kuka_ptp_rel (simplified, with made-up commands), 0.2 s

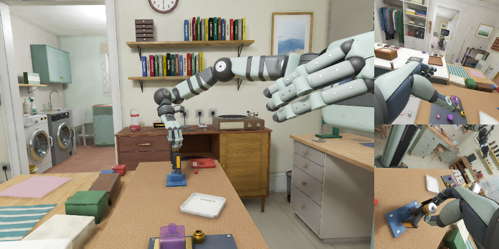R joints 103 40 5 44 -66 -78 -77, 500 -380 141, 1 0 -100, -23 97 0, 35, tips 13 15 105, 20 63 105, 5 63 105, -8 34 55. L joints 130 103 68 143 40 6 -8, 419 220 330, 29 -83 -48, -95 -30 -4, 81, tips 13 10 103, 18 -89 104, 3 -89 105, -11 -90 102. Torso joints 779. Base. Camera 593 450 338, -17 -98 -14, -99 17 -2

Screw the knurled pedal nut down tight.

R: PTP_REL {A1 -0.09, A2 0.14, A3 0.87, A4 -0.02, A5 0.52, A6 -1.40, A7 -1.92}
R: GRIP(35.4)
L: PTP_REL {A1 -0.02, A2 0.06, A3 -0.02, A4 0.13, A5 -0.01, A6 0.09, A7 -0.02}
